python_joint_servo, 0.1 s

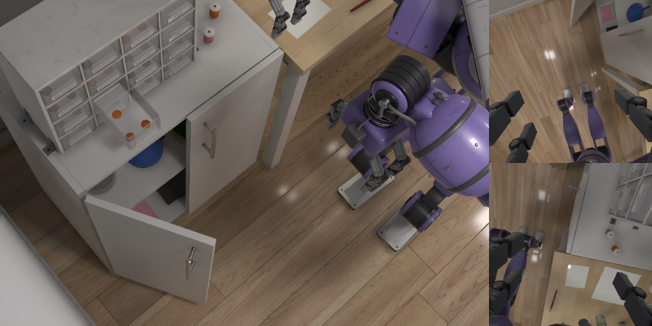R joints 83 136 -25 110 131 -102 20, 398 -403 1100, 0 0 -100, 0 -100 0, 128. L joints 157 52 -76 95 122 -102 77, 497 -48 1124, 5 -2 -100, -9 -100 2, 122. Torso joints 266. Camera 1035 115 2209, -31 -23 -92, -74 66 8
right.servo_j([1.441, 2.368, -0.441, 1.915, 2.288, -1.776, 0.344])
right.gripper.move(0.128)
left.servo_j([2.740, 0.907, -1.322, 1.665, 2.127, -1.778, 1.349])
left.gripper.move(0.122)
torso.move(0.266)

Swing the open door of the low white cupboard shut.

left.servo_j([2.669, 0.937, -1.308, 1.723, 2.016, -1.701, 1.220])
left.gripper.move(0.082)
